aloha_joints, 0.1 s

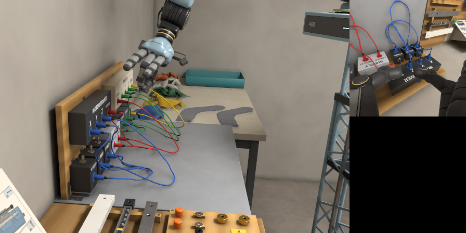R joints 2 50 -8 111 -77 -33 6, 777 19 265, 45 39 -81, 21 83 52, 24, tips 0 -24 158, 30 125 157, 0 22 160, -30 125 157. Torso joints 838. Base. Camera 880 1143 529, -18 -94 -30, -98 18 4
[0.036, 0.871, -0.139, 1.942, -1.339, -0.570, 0.112, 0.16, 0.000, -0.024, 0.158, 0.030, 0.125, 0.157, 0.000, 0.022, 0.160, -0.030, 0.125, 0.157, 0.838, 0.000, 0.000, 0.000]

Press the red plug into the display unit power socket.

[-0.039, 0.815, -0.197, 1.922, -1.589, -0.432, 0.357, 0.15, 0.000, -0.025, 0.158, 0.030, 0.125, 0.156, 0.000, 0.023, 0.160, -0.030, 0.125, 0.157, 0.838, 0.000, 0.000, 0.000]
